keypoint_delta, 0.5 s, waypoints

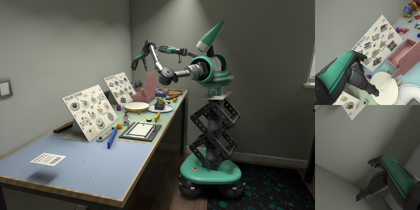R 64 99 2268, -62 -13 78, -78 -4 -63, 96, tips 15 -12 123, 21 106 124, 4 106 125, -13 107 122, -28 104 102. L -139 225 1746, 0 100 0, 86 0 -52, 96, tips 15 12 123, 21 -106 124, 4 -106 125, -13 -107 122, -28 -104 102. Base. Camera 546, 0 29 96, 100 0 0

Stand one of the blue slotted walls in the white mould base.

R537496534597745386557683515t500500500r500500500 L499501500
